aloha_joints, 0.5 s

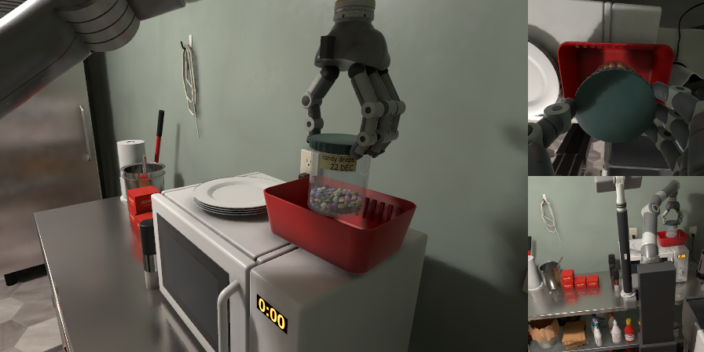R joints 5 48 -53 46 -5 122 6, 667 -293 1413, 0 1 -100, 2 -100 -1, 99, tips 0 -63 176, 30 52 178, 0 59 178, -30 51 178. Torso joints 978. Camera 231 -624 1502, 60 74 -29, 78 -63 1
[0.094, 0.841, -0.923, 0.802, -0.088, 2.127, 0.105, 0.65, 0.000, -0.063, 0.176, 0.030, 0.052, 0.178, 0.000, 0.059, 0.178, -0.030, 0.051, 0.178, 0.978]

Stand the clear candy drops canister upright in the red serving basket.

[0.016, 0.865, -0.973, 0.973, 0.059, 1.930, 0.155, 0.55, 0.000, -0.037, 0.174, 0.030, 0.037, 0.177, 0.000, 0.044, 0.178, -0.030, 0.036, 0.177, 0.978]
